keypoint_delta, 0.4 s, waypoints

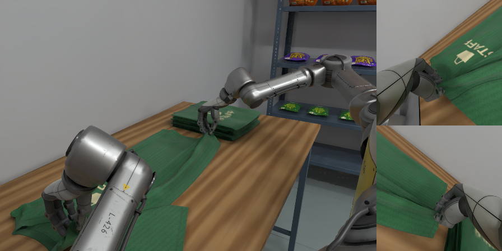R 76 416 1016, -1 100 1, -85 -1 52, 2, tips 18 44 133, 25 62 135, 6 63 135, -11 59 132. L -238 416 495, -1 100 1, 85 1 -52, 2, tips 18 -44 133, 24 -62 135, 7 -62 135, -11 -58 132. Base. Camera 475, 0 36 93, 100 0 0

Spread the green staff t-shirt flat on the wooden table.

R482475509492500504500500500t501512496i499492497m500495498r500500500 L482475509492500504500500500t501487496i499509497m500504498r500500500 B500500500
